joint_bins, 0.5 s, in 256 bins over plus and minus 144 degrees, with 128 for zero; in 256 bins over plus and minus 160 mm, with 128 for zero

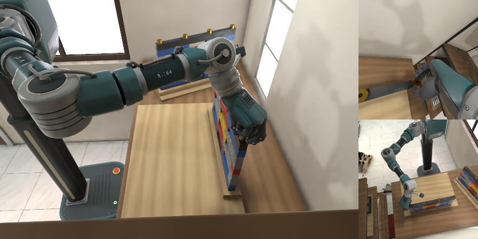R joints 90 59 -88 79 55 -78 69, 641 -430 299, -2 0 -100, 68 -73 -1, 22, tips 14 28 124, 24 65 125, 6 65 125, -10 41 59, -22 41 54. Torso joints 768. Base. Camera 417 -797 743, 11 71 -70, 99 -17 -2

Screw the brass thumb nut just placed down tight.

125 132 132 120 157 143 68 61 129 128 128 128 128 128 128 129 128 128 127 132 129 127 131 128 128 128 128
